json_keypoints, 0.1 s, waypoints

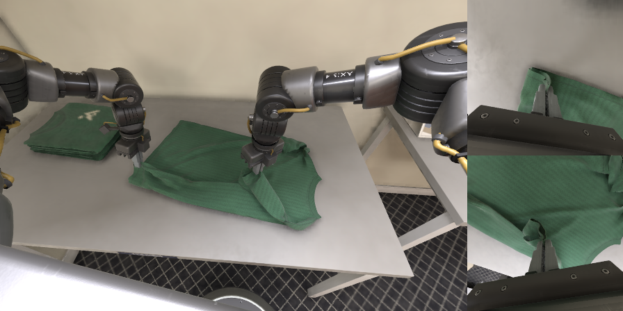R 507 20 124, 4 4 -100, 69 -72 0, 3. L 492 441 61, -18 13 -98, 98 -8 -19, 3. Base. Head 12 50. Camera 126 16 635, 63 13 -77, 21 -98 0
{"right": {"points": [501.4, 14.9, 243.5, 498.6, 28.7, 123.8, 514.8, 11.7, 123.8]}, "left": {"points": [512.8, 425.9, 178.5, 502.7, 440.1, 59.3, 480.5, 441.9, 63.5]}, "base": [0.0, 0.0, 0.000], "head": [0.209, 0.873]}

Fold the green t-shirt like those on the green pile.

{"right": {"points": [547.6, 8.2, 176.9, 549.7, 21.2, 57.2, 560.5, 3.8, 57.2]}, "left": {"points": [545.5, 425.4, 152.3, 526.9, 437.9, 34.0, 507.2, 439.6, 39.0]}, "head": [0.203, 0.868]}
